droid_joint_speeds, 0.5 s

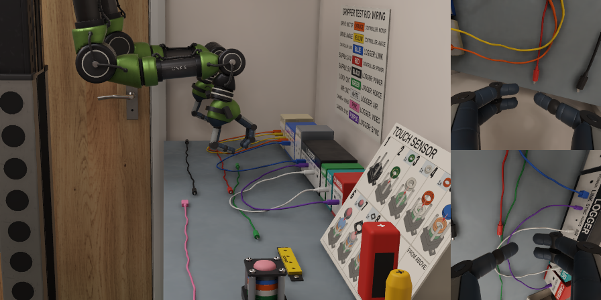R joints -2 1 95 -9 -111 -14, 495 -220 112, 40 2 -92, 88 27 39, 21, tips 0 -20 130, 12 18 131, -12 18 131. L joints 16 3 88 -11 -111 -17, 468 353 83, 30 8 -95, -95 1 -30, 21, tips 0 20 129, 12 -18 131, -12 -19 130. Torso joints 840. Base. Camera 301 -1925 527, 9 97 -23, 100 -9 1

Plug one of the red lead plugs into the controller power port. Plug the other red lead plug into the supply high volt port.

[0.12, -0.02, -0.08, 0.17, 0.01, 0.23, 0.83, 0.000, 0.000, 0.000, 0.000, 0.000, 0.000, 0.000, 0.000, 0.000, 0.00, 0.00, 0.00, 0.00, 0.00, 0.00, 0.83, 0.000, 0.000, 0.000, 0.000, 0.000, 0.000, 0.000, 0.000, 0.000, 0.000, 0.000, 0.000, 0.000]
